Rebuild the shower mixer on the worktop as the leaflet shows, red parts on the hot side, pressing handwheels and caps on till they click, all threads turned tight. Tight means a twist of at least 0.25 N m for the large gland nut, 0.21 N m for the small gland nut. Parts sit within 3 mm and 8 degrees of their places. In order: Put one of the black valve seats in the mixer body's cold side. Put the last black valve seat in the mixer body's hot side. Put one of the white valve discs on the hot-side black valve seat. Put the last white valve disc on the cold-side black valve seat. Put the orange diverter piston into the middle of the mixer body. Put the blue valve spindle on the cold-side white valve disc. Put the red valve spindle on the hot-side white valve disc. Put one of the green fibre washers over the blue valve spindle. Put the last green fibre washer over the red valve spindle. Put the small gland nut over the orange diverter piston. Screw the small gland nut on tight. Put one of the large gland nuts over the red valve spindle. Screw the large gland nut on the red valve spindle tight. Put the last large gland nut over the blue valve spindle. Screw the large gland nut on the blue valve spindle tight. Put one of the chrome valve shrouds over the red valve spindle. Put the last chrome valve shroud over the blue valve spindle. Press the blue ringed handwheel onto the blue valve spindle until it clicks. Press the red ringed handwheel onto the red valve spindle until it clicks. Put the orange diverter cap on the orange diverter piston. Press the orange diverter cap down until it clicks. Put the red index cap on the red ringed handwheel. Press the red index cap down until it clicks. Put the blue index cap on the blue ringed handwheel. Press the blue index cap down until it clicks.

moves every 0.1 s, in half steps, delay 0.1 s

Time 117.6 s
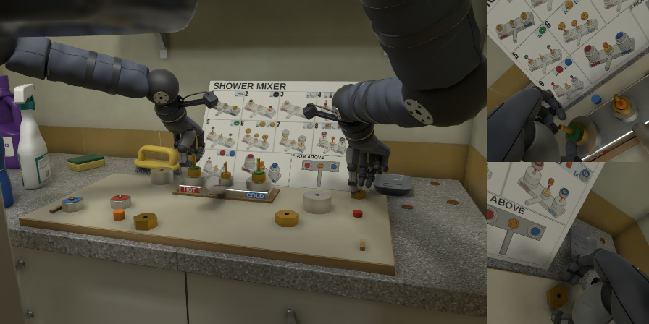C515 R568569468500600500564500577044t515517624i524577625m507577625r490541566l478539559e561507369 L472560484500600500471500404019t517477607i517429608m506457571r490460562l478459556e392489431

L500484500r500500502l500500502
Lr500500502
hold
Ll501501501
L499500498
Lt500502504i500497506m500500504
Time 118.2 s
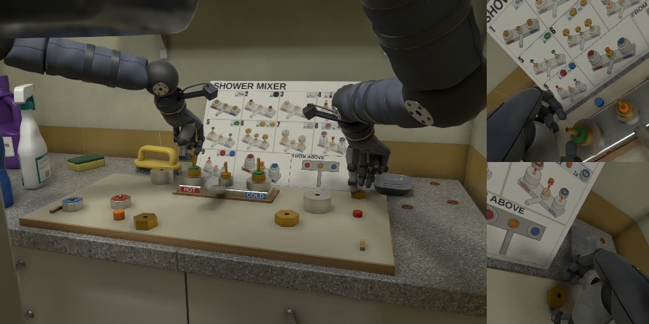C515 R568569468500600500564500577044t515517624i524577625m507577625r490541566l478539559e561507369 L472557484499600500471500404019t517477607i517429608m506457574r491460566l479461559e391488432

Lt501511513i501486515m499495522
Lt502523517i501474516m498473543
Lt498530511i504472508m500448543
Lt498523503i506485502m501446525
Lt497511499i505493499m502467506
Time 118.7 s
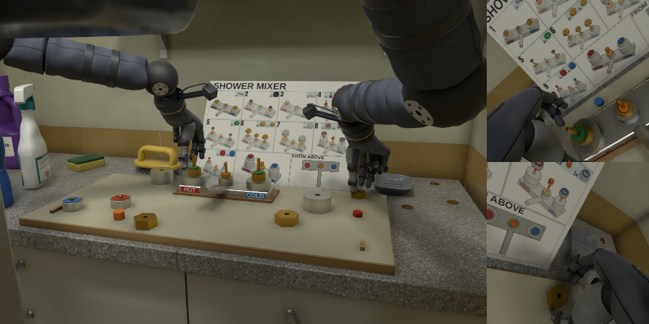C515 R568569468500600500564500577044t515517624i524577625m507577625r490541566l478539559e561507369 L472557484499600500471500404082t517505625i519397625m505419624r491460566l479461559e391488432

Lt499504499m501484500
hold
R500500500t500504500i500496500m500497500 L500498500t500495501i501505501m500505500
R500510500m500496500 L500484500t500488501i501512501m500511499
R500520500t500504500i500496500m500496500e496498508 L499468498500498500500t500488501i500513501m500511500
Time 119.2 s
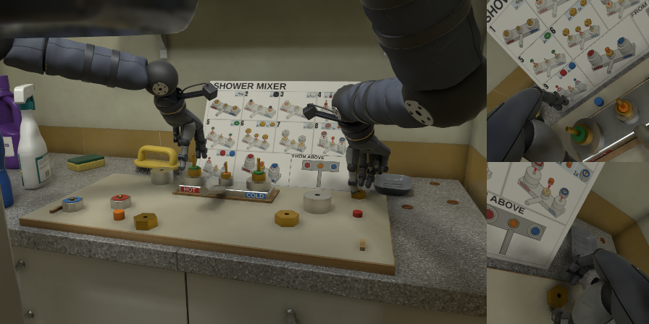C515 R568570468500600500564500577039t515520624i524574625m507574625r490541566l478539559e561507369 L472556484499600500471500404089t515506624i524401626m506401625r491460566l479461559e391487432

R500520500t500503500i500496500m500496500 L497448491500496500500t500488500i500511500m500512500
R500512500t500503500i500496500m500496500 L493440479500494500500t499488500i500511500m500512500
R499508498t500503500i500496500m500496500 L483462451500492500500t499493500i500504500m500507500
Rt500503500i500496500m500496500 L474494422500492500500t500494500i500501500m500502500e461508486
Rt500503500i500496500m500496500 L470518411500492500500t500498500i500502500m500503500e461516479
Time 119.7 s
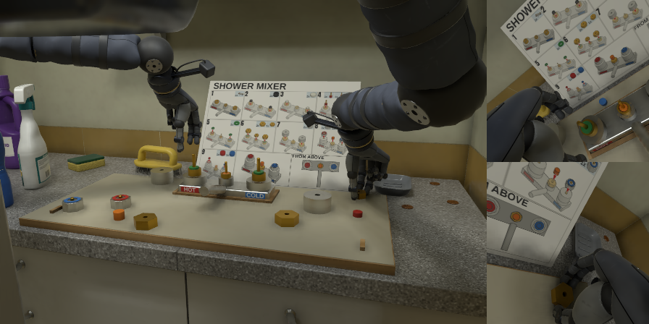C515 R568573468500600500564500577031t515523624i524569625m507569625r490541566l478539559e560507370 L469546476500600500476500403061t515491625i524414626m506415625r491460566l479461559e386484432

Rt500499500i500496500m500501500 L472528412500492500500t500497500i500504500m500504500e468524475
Rt500503500i499499500m500499500 L472532412498494501500e472526474
R500500500t501510498i499497499m499496499r500500498l501500498 L472532412498494501500t500496500i500501500e476526472
R500490500497498499500t501517496i499494498m499493498r500500497 L472532412498492501500t501489499i500504499m500505499r499500498l500500498e478528472
R498478501497494499500t501517496i499493498m499493498r500500497l501500497 L472532412500492500500t500498500i500502500m500502500r499500500l500500501e481530469
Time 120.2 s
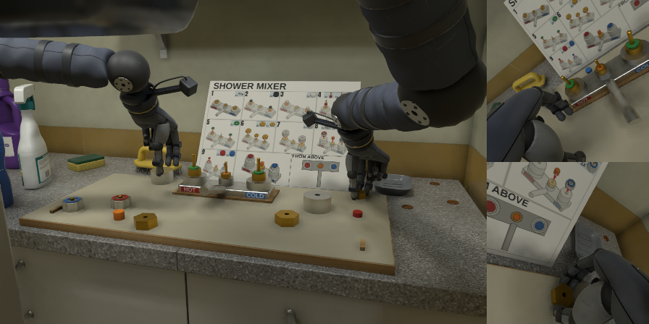C515 R568573468500600500564500577027t515525624i523567625m506567625r490541565l479539558e560507370 L461553452500600500483500402053t515486624i524418626m506419625r490460566l479461559e377490426

R490458501500486500500t501517496i499491498m500491497r500500497 L473536414500494500500t500504500i500500499m500499500l500500501e485530467
R480446503500480500500r500500497l501500498 L475540422498494501500i500499500r500500501
R451444506500478500500r500500497l500500498 L483546444498492501500i500499500
R423450509501476502500r500500497l500500498 L492546469500492500500t500501500
R407462513500476500500 L496532489
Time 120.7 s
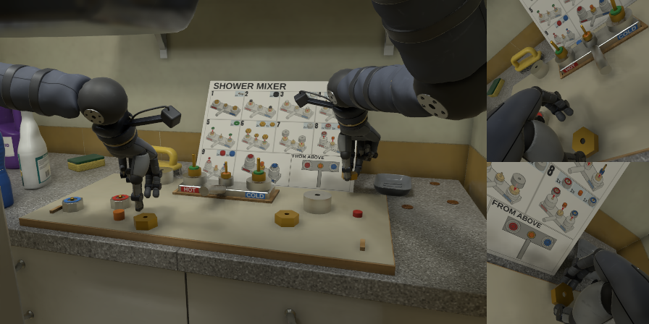C515 R560560469500600500551500586026t515526624i524567625m506567625r490540560l479540555e564505369 L455564432500600500490500401053t515488624i524419625m506419625r490460566l479461559e373499417

R401470515500478500500r500501497l500501498 L497516499500498500500
R400472515500478500500e479500526 L500506500
R399470513500476500500
R400470511500476500500r500501498l500501499 L500500500
R401470513501478502500
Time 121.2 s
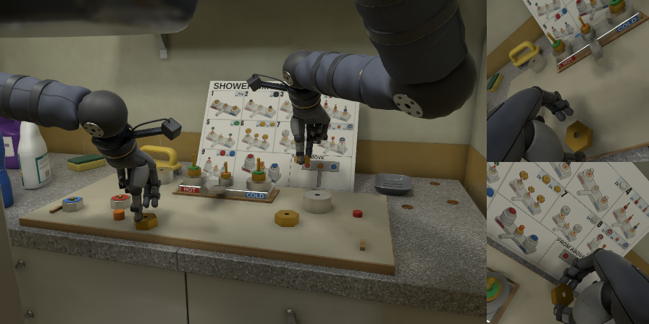C515 R533552473501600500530500595026t515526624i524567625m506567625r490541557l478541552e559505374 L455567432500600500491500400054t515488624i524419625m506419625r490460566l479461559e374501415

R401472513499478503500
R399472513498476501500
R399472513500476500500e462492538
R403476512500478500500e462490536
R413494511500478500500e462494530
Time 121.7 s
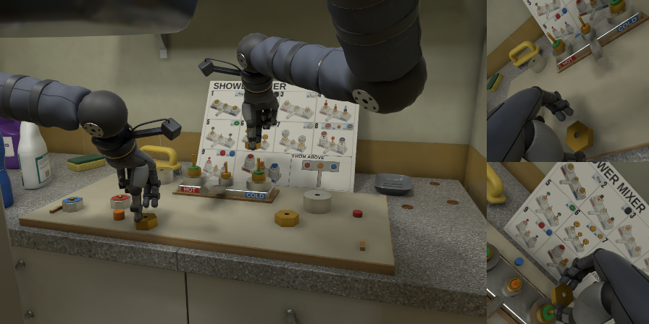C515 R506544476500600500509500600026t515526624i524567625m506567625r490542556l478541551e549505384 L455567432500600500491500400054t515488624i524419625m506419625r490460566l479461559e374501415

R427516508501476502500
R455532505501476502500
R482538502500480500500
R498530501500486500500
R502516499501492502500
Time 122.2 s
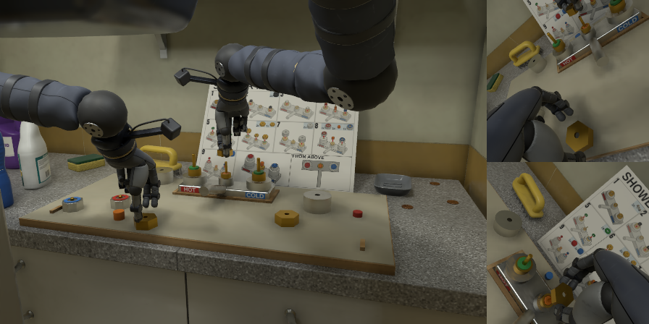C515 R492550478501600499489501599026t515526624i524567625m506567625r490542556l478541551e542504388 L455567432500600500491500400054t515488624i524419625m506419625r490460566l479461559e374501415

hold
hold
hold
R500502500
R501506502
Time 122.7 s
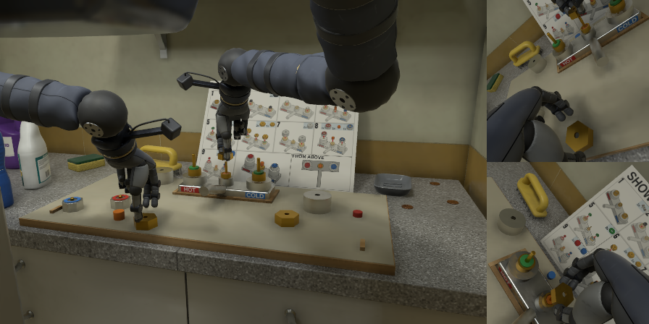C515 R492552478500600500486500599026t515526624i524567625m506567625r490542556l478541551e542505388 L455567432500600500491500400054t515488624i524419625m506419625r490460566l479461559e374501415

R500510500
R500516500
R500526500
R500532500
R500532500
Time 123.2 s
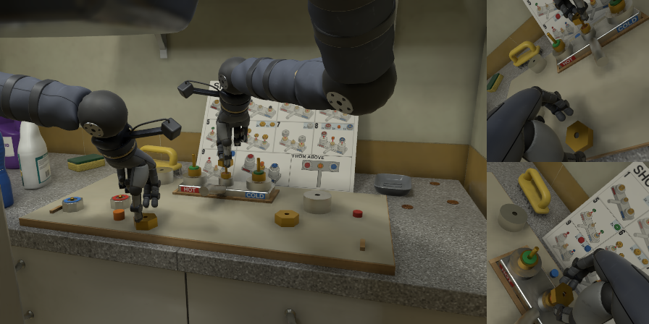C515 R492557478500600500486500599026t515526624i524567625m506567625r490542556l478541551e541506387 L455567432500600500491500400054t515488624i524419625m506419625r490460566l479461559e374501415

R499526498
R499518498
R500510500502500499500
R500504500
Rt502515496i499493498m500493498r499501500l500501499
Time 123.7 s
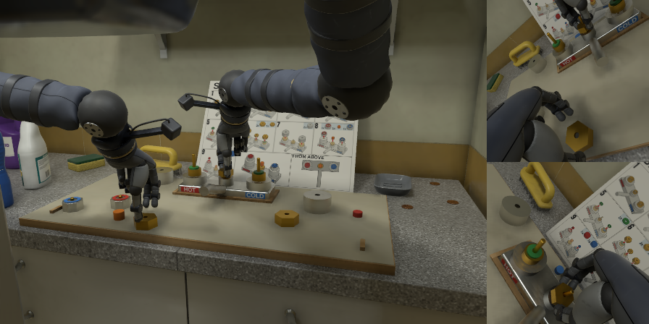C515 R492562478500600501486499599026t515525624i524566625m506566625r490542556l478541551e539507386 L455567432500600500491500400054t515488624i524419625m506419625r490460566l479461559e374501415

R500504500t502516496i499492498
Rt502517496
Rt501513497i499494498m500494498
R500504500t500504499i500498499m500498499
R500506500t500499500i500501500m500501500
Rt500498500i500502500m500502500
Rt500497500i500503500m500503500
Rt500496500i500504500m500504500
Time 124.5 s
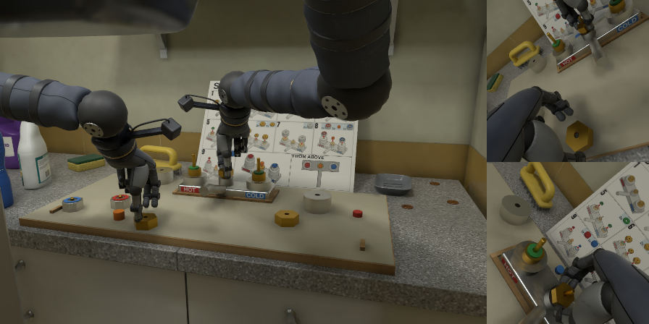C515 R492562478500600501486500599030t515523624i524568625m507568625r489543556l478542551e539507386 L455567432500600500491500400054t515488624i524419625m506419625r490460566l479461559e374501415

Rt500489500i500512500m500512500r501498503l500500503
Rt500489500i500513500m500513500r501497504l500499504
Rr500499506l501497506
Rr500500504l501499503
R505500502r500500502l501498503
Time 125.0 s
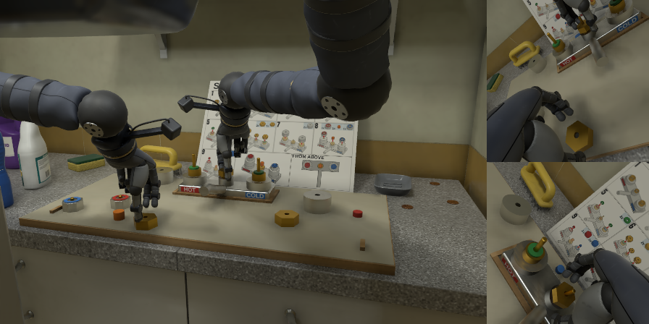C515 R492562478500600500486500599055t514512624i524582625m507582625r490540560l478541555e539507386 L455567432500600500491500400054t515488624i524419625m506419625r490460566l479461559e374501415

R528498520r500500502l501499503
R544496536r500500502
R506498523r500500502
R456500502r500500502l500500501
R441500501
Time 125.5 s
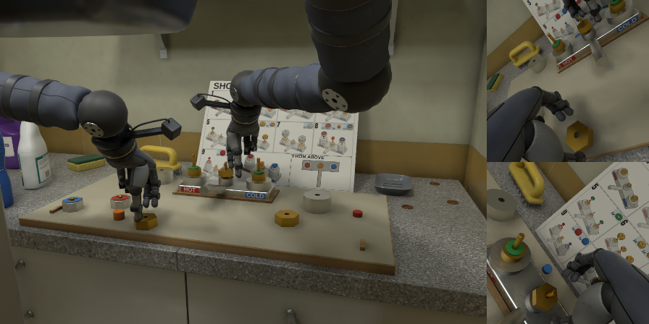C515 R497562483500600500486500599058t514510624i524583625m507583625r490540564l479539559e539505389 L455567432500600500491500400054t515488624i524419625m506419625r490460566l479461559e374501415

R449500511t503501500
R467498526
R486500541500500500500t505508500
R510500541t502510500
R530500532t498510500
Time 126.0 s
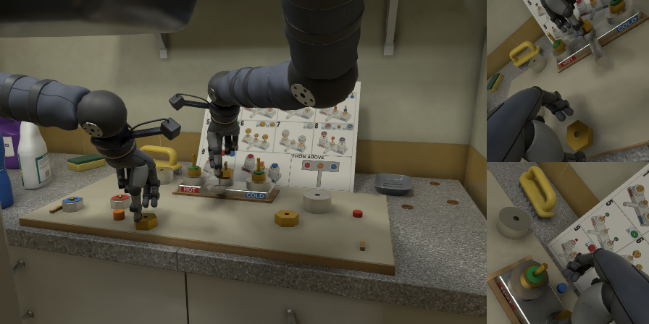C515 R486562487500600500486500599064t518504624i524583625m507583625r490540566l479539560e529503394 L455567431500600500491500400054t515488624i524419625m506419625r490460566l479461559e374501415

R544500510t495508500
R547502488t493503500e540502488
R536504469t492497500
R519506457t493491501
R491506456t496487501
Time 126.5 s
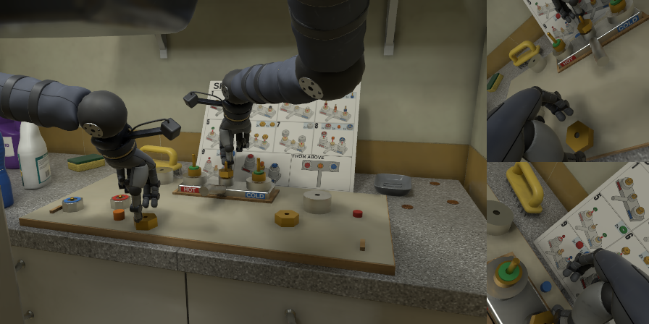C515 R494562489500600501486499599045t515523623i524583625m507583625r490540566l479539560e534502394 L455567432500600500491500400054t515488624i524419625m506419625r490460566l479461559e374501415

R469504466t501486501
R458502487t504489501
R455500509t507494501
R469500527t509499501
R488500538t508505500
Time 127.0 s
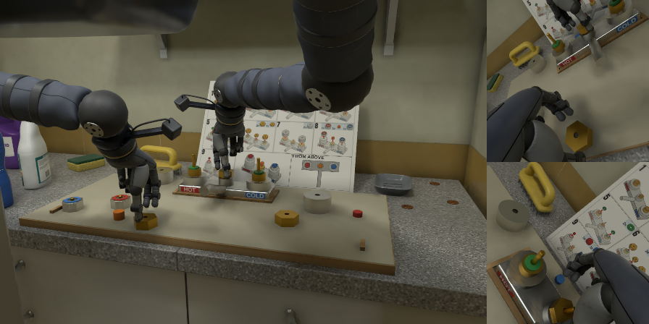C515 R489563484500600500486500599066t510502624i524583625m507583625r490540566l479539560e533505391 L455567432500600500491500400054t515488624i524419625m506419625r490460566l479461559e374501415

R509500539t504509500
R529500530t500511500
R542500513t495511500
R548502492t493507500
R538504470t491500500
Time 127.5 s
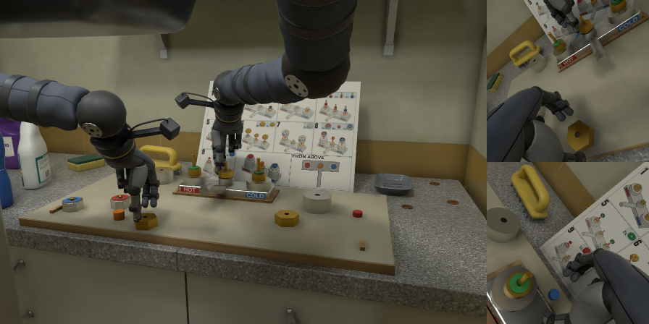C515 R489562491500600500486500599055t525514624i524583625m507583625r490540566l479539560e529501396 L454567432500600500491500400054t515488624i524419625m506419625r490460566l479461559e374501415

R525508456t488493501
R499510454t490485501 L503498497
R472508461t495480502
R456502483t502484501
R454502507t506491500
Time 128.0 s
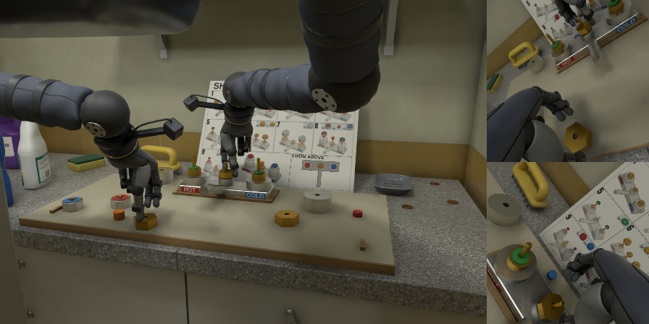C515 R493563483500600500487500599056t507512624i524583625m507583625r490540566l479539560e536505390 L456567432500600500491500400054t515488624i524419625m506419625r490460566l479461559e374501415

R467502528t508497500 L494502502
R486500539t508503501
R511498539t505507501 L503500501
R532500531t500510500
R544500512t495512500 L503500501
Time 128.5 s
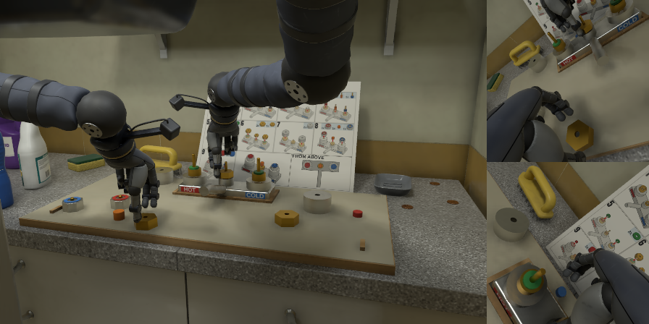C515 R487563489500600500486500599068t521500624i524583625m507583625r490540566l479539560e528502395 L454567432500600500491500400054t515488624i524419625m506419625r490460566l479461559e374501415

R551502493t492509500e539500489
R542506473t490501500
R528508457t487493500
R500510451t488486501 L503498497
R471510457t493480501
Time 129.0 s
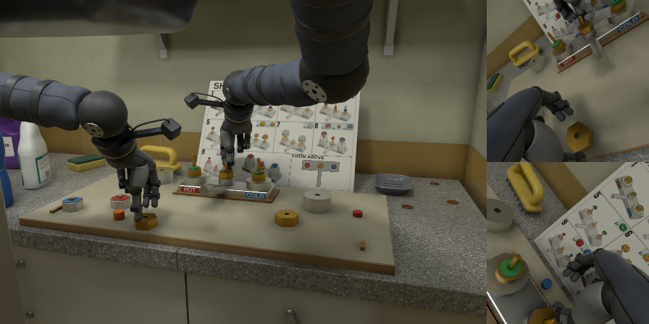C515 R495562488500600501487499599041t515527622i524583625m507583625r490540566l479539560e535503392 L455567432500600500491500400054t515488624i524419625m506419625r490460566l479461559e374501415

R442504471t500484501
R435500482t505491500 L496500499500500500500
R483500482t506498501 L496502501
R543502477t505504501
R550502481t504506500
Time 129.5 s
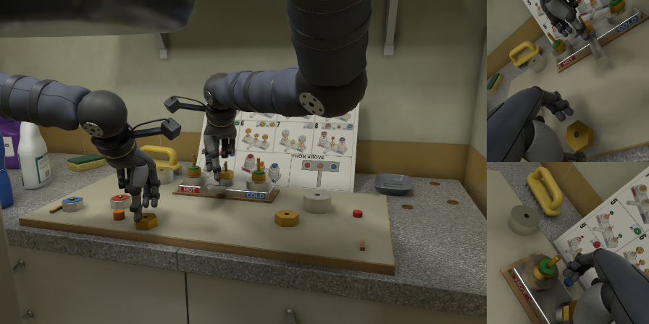C515 R486563480501600500486500599064t511504624i524583625m507583625r490540566l479539560e534507389 L454567432500600500491500400054t515488624i524419625m506419625r490460566l479461559e374501415

R524498490t503505500 L506498498
hold
hold
hold
hold
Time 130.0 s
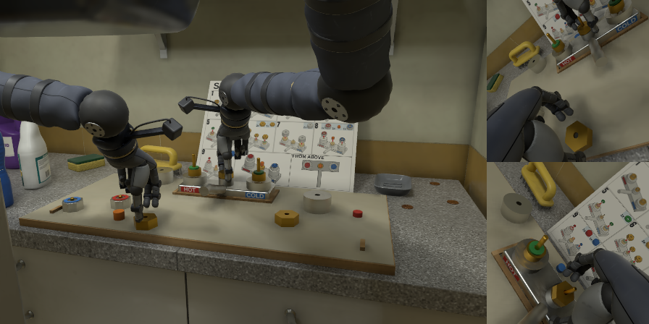C515 R492563478500600500486500599058t515510624i524583625m507583625r490540566l479539560e539508386 L455567432500600500491500400054t515488624i524419625m506419625r490460566l479461559e374501415

R501498502500486500500t500505500i500495500m500495500
R499496503500468500500
R496498501500446500500t500505500i500495500m500495500
R496500501498430501500t500504500i500495500m500495500
R501500502501424502500t500504500i500495500m500495500
